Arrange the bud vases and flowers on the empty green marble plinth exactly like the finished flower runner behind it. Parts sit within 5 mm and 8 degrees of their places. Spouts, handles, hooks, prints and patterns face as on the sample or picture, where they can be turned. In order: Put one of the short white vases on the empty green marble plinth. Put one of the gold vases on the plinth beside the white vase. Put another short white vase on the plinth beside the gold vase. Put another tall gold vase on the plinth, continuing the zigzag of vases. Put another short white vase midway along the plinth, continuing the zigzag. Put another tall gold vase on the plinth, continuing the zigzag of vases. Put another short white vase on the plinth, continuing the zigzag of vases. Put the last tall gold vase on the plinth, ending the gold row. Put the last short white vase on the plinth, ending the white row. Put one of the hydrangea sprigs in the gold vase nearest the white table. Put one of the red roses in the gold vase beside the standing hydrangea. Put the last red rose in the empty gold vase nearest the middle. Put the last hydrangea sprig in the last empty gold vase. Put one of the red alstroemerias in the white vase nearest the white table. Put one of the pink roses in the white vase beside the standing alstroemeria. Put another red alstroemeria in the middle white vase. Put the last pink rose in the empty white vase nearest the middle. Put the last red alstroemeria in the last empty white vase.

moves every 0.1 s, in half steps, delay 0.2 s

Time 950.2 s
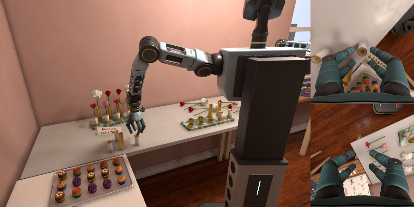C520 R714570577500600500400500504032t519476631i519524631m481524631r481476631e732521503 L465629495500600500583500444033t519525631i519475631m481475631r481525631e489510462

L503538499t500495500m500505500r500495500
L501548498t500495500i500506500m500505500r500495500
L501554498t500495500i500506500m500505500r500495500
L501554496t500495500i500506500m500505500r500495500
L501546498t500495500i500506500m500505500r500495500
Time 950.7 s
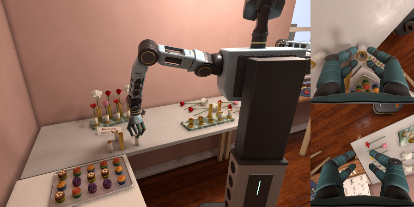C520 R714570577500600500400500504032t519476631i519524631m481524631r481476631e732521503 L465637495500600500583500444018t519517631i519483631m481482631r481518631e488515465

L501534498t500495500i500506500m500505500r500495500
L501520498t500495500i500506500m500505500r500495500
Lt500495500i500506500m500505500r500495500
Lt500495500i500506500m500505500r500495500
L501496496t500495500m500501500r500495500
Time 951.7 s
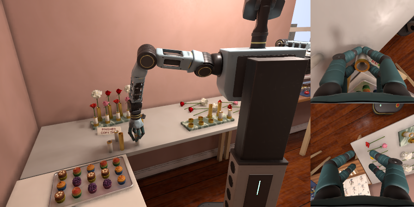C520 R714570577500600500400500504032t519476631i519524631m481524631r481476631e732521503 L465639495500600500583500444000t519507631i519494631m481492631r481508631e487516467

L578464563500504500500m500511495
L597468575500506500500r500489495e502488511
L608470581500508500500
L613474583
L616476582500506500500
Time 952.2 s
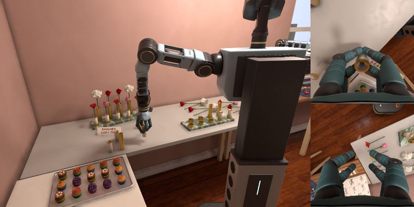C520 R714571577500600500400500504032t519476631i519524631m481524631r481476631e732521503 L483632509500600499581500442000t519506630i519495631m481494630r481506630e488512468

L619478579501508498500
L620480577503508499500
L622480575503508499500
L623482572502508501500
L625484568500508500500
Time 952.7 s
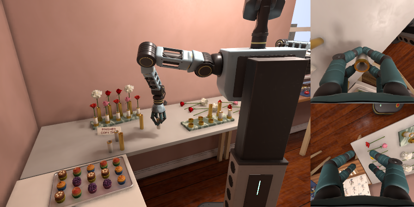C520 R714570577500600500400500504032t519476631i519524631m481524631r481476631e732521503 L506628525500600500578500438000t519506630i519495631m481494630r481506630e486518473

L628484565500508500500
L629486561501508498500
L633488556503506499500
L634490552503508499500
L636490548e539602583
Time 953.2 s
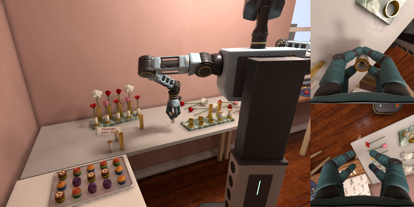C520 R714570577500600500400500504032t519476631i519524631m481524631r481476631e732521503 L529626537500600499575500434000t519506630i519495631m481497629r481504629e486536484

L637492545500508500500
L638492541500508500500
L640496537500508500500
L640498535
L641502531503504499500
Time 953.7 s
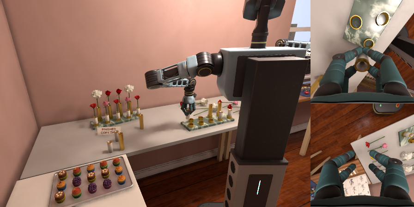C520 R714571577500600500400500504032t519476631i519524631m481524631r481476631e732521503 L556625546500600499572500430000t519506630i519495631m481497629r481504629e496556501

L640504529
L636510523
L624516519
L599524515
L569528509
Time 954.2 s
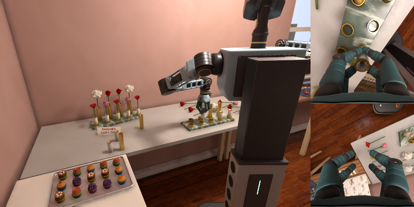C520 R714571577500600500400500504032t519476631i519524631m481524631r481476631e732521502 L586627553499600500571500429000t519506630i519495631m481497629r481504629e516569517

L539524503
L519514500
hold
hold
hold
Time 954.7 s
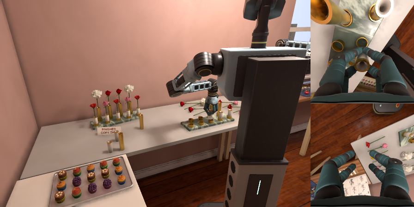C520 R714571577500600500400500504032t519476631i519524631m481524631r481476631e732521502 L593630554500600500570500429000t519506630i519495631m481497629r481504629e524572520

hold
hold
L497500497
L494500498
hold
L496498499
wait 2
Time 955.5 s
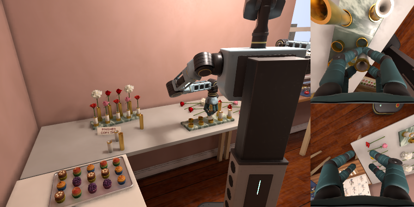C520 R714571577500600500400500504032t519476631i519524631m481524631r481476631e732521502 L593631554500600500570500429000t519506630i519495631m481497629r481504629e524572520

L504500506501500498500
L511502512503500497500
L512506515
L511510512503500497500
L506518506
L501524503
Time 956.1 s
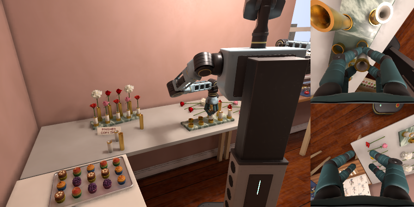C520 R714571577500600500400500504032t519476631i519524631m481524631r481476631e732521502 L595632556501600501571500429000t519506630i519495631m481497629r481504629e526572521

L501530498
L499532497
L499528497
L497522497
hold
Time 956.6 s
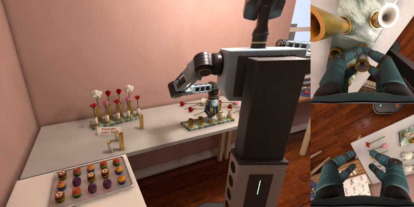C520 R714571577500600500400500504032t519476631i519524631m481524631r481476631e732521502 L596638557502600502570500429000t519506630i519495631m481497629r481504629e527574520

L497506497
hold
hold
hold
L497498497i500513494r500492496
L497496497t499499499i500505497m500500499r500499499
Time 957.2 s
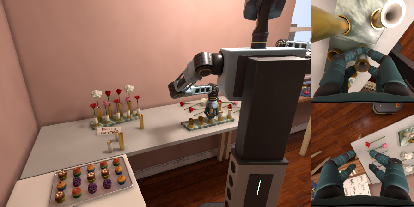C520 R714571577500600500400500504032t519476631i519524631m481524631r481476631e732521502 L596639557502600502570500429000t519506630i519495631m481497629r481504629e527574520

Lt499511501i500490500m500487502r500512502
L497490497t499519501i500480500m500478502r500522502
L497474497i500478501m500477502r500523502
L498456499t500512500i500480500m500480501r500515500
L498438499i500492500m500492500
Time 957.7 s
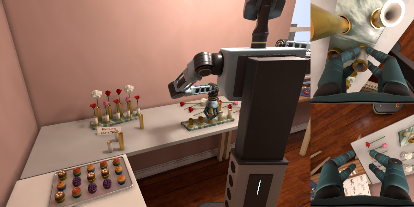C520 R714571577500600500400500504032t519476631i519524631m481524631r481476631e732521502 L595637557502600502571500429030t518523631i519477631m481478631r481523631e527574520

L494428498i500498500m500498500r500502500
L476434496i500502500
L450450491
L415466488498502499500m500501500
L386476487
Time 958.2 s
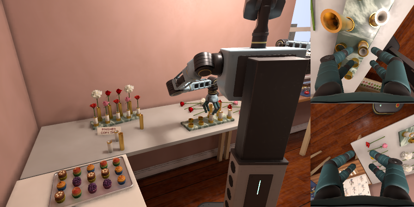C520 R714571577500600500400500504032t519476631i519524631m481524631r481476631e732521502 L593625556502600502570500429038t518527631i519473631m481473631r481527631e523570521

L366482484497500501500
L356484483497500501500
L352488481
L351488483497498501500
L351490483
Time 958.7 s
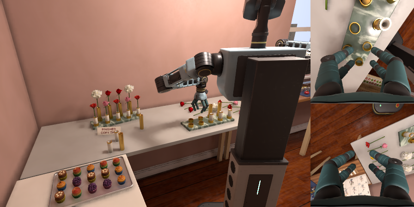C520 R714571577500600500400500504032t519476631i519524631m481524631r481476631e732521502 L568621554502600501570499429037t518527631i519473631m481473631r481527631e503560510

L351488485497498501500
L351488485497496503500
L350488487
L350488487499496502500
L350488489499496502500
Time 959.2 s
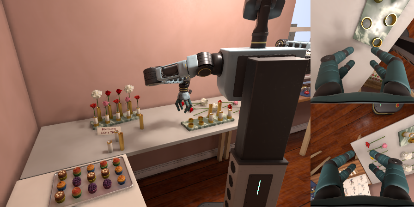C520 R714571577500600500400500504032t519476631i519524631m481524631r481476631e732521502 L535619551502600499572498430037t518527631i519473631m481473631r481527631e490545494

L351486489499494502500
L351486489499494502500
L351486491501492503500
L351488491501492503500
L351490491501492503500
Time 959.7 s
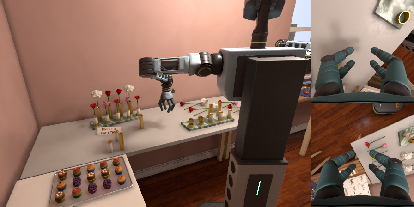C520 R714570577500600500400500504032t519476631i519524631m481524631r481476631e732521503 L508617549501600499574498433037t518527631i519473631m481473631r481527631e486531483

L351494491501492503500
L355498493
L365504494501496503500
L392512495
L424520495
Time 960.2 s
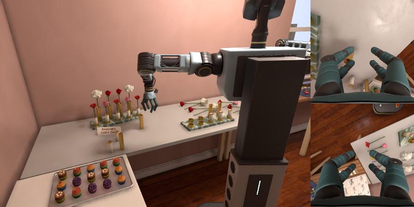C520 R714570577500600500400500504032t519476631i519524631m481524631r481476631e732521503 L479616548501600500577499436037t518527631i519473631m481473631r481527631e485527480

L457518496
L478512497
hold
hold
hold
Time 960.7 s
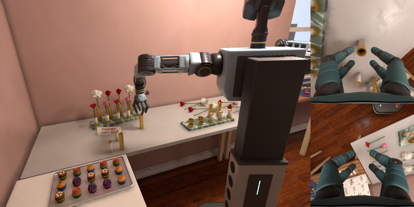C520 R714570577500600500400500504032t519476631i519524631m481524631r481476631e732521503 L468620548500600500577500437037t518527631i519473631m481473631r481527631e486530481

hold
hold
hold
L505498498
hold
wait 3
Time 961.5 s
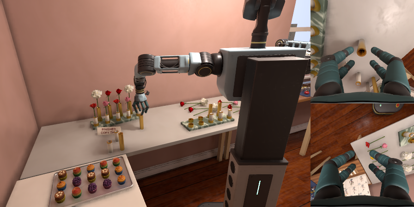C520 R714570577500600500400500504032t519476631i519524631m481524631r481476631e732521503 L469619548500600500577500436037t518527631i519473631m481473631r481527631e486530481

L501510498t500495500i500505500m500505500r500495500
L501522498
L501542498500498500500t500495500i500505500m500505500r500494500
L501556498t500495500i500505500m500505500r500494500
L501568498t500495500i500505500m500505500r500495500
L501572498t500495500i500505500m500505500r500495500
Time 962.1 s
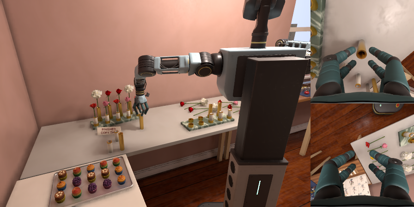C520 R714570577500600500400500504032t519476631i519524631m481524631r481476631e732521503 L469625548500600500578500437026t518521631i519479631m481479631r481521631e486533483

L501566498t500495500i500505500m500505500r500495500
L501558498t500495500i500505500m500505500r500495500
L501544496t500495500i500505500m500505500r500495500
L501532498t500495500i500505500m500505500r500495500
Lt500495500i500505500m500505500r500495500
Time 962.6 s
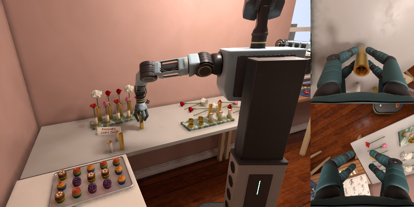C520 R714570577500600500400500504032t519476631i519524631m481524631r481476631e732521503 L469638548500600499578499437011t518513631i519486631m481486631r481514631e487540487

Lt500495500i500505500m500505500r500495500
Lt500495500i500505500m500505500r500495500
L501496498t500495500i500505500m500505500r500495500
L501480498i500505500m500506500r500495500
L503462497t500496499i500505498m500505498r500495498
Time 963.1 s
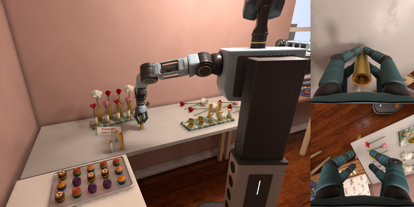C520 R714570577500600500400500504032t519476631i519524631m481524631r481476631e732521503 L469640548500600500578500437000t519507632i519492632m481491632r481508632e487542487

L520454498t500493497i500511495m500511495r500489495
L540456499t500489495i500516492m500515492r500485492
L573466504r500485493
L601472507
L623478510
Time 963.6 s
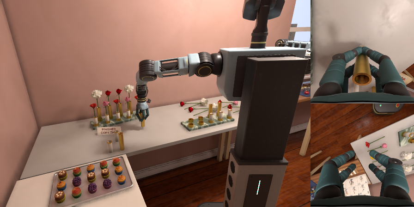C520 R714570577500600500400500504032t519476631i519524631m481524631r481476631e732521503 L474633548500600500578500437000t519502630i519496630m481496630r481503630e486536485

L638482511500498500500t499494497m500510495
L643486513i500511495r500489495
L645486516
L644486517
L644486517m500509496r500490495
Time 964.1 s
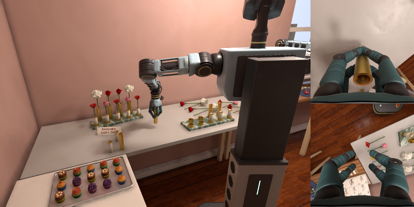C520 R714570577500600500400500504032t519476631i519524631m481524631r481476631e732521503 L500630551499600500578501438000t520502630i519496631m481497630r481503630e486537485

L645484522501498498500t499495497
L644484524i500510495e526554555
L643482526
L642482525t499494497i500512494m500510495r500489494
L642482525
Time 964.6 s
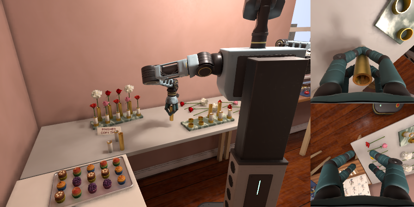C520 R714571577500600500400500504032t519476631i519524631m481524631r481476631e732521503 L529627555500600500579500439000t520502630i519496631m481497630r481503630e490547494

L641484527
L643486528500498500500
L642488529t499493497m500511495
L636494527
L627500524
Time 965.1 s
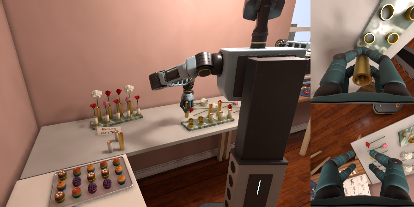C520 R714571577500600500400500504032t519476631i519524631m481524631r481476631e732521502 L557625561499600499579500439000t520502630i519496631m481497630r481503630e502559509

L601508520t499494498i500510495m500509496r500490495
L573514514t499495498r500491495
L542514508i500509496m500507496r500492496
L520510503t499496498i500507497m500506497r500493497
hold
